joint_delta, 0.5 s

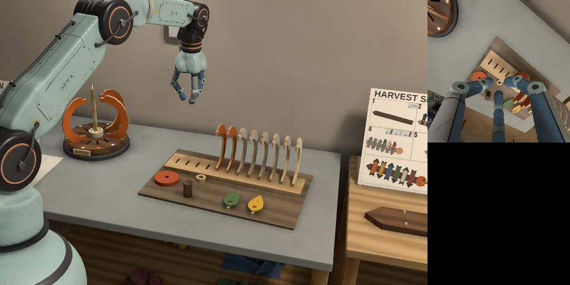R joints 18 46 54 4 73 68, 628 -192 239, 5 3 -100, 5 -100 -3, 22, tips 0 -19 146, 17 10 146, -16 9 147. Torso joints 307. Base. Camera -773 -615 831, 87 21 -45, 25 -97 3

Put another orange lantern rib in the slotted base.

R581560416483548500499t500500500i500500500m501500500
